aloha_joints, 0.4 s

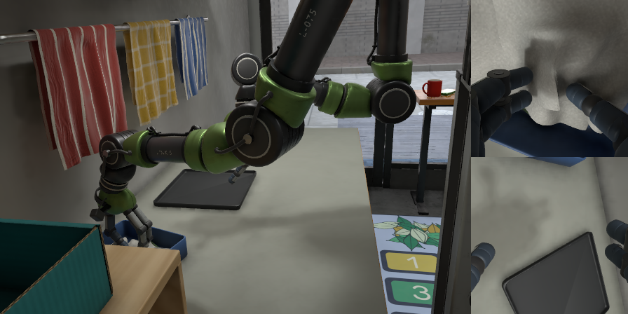R joints -18 -8 119 16 -110 20, 456 -64 171, 58 24 -78, 81 -11 57, 100, tips 0 -59 146, 12 58 147, -12 58 147. L joints -11 20 64 -5 -58 -168, 592 126 31, -23 0 -97, 97 -1 -23, 29, tips 0 24 145, 12 -23 146, -12 -23 146. Torso joints 714. Base. Camera 55 799 515, 35 -88 -33, -93 -35 -6
[-0.188, 0.352, 1.119, -0.090, -1.014, -2.927, 0.23, 0.000, 0.024, 0.145, 0.012, -0.023, 0.146, -0.012, -0.023, 0.146, -0.310, -0.146, 2.083, 0.280, -1.918, 0.346, 0.79, 0.000, -0.059, 0.146, 0.012, 0.058, 0.147, -0.012, 0.058, 0.147, 0.714, 0.000, 0.000, 0.000]

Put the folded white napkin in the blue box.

[-0.185, 0.387, 1.067, -0.088, -1.004, -2.929, 0.23, 0.000, 0.024, 0.145, 0.012, -0.023, 0.146, -0.012, -0.023, 0.146, -0.310, -0.146, 2.083, 0.280, -1.918, 0.345, 0.79, 0.000, -0.059, 0.146, 0.012, 0.058, 0.147, -0.012, 0.059, 0.147, 0.714, 0.000, 0.000, 0.000]
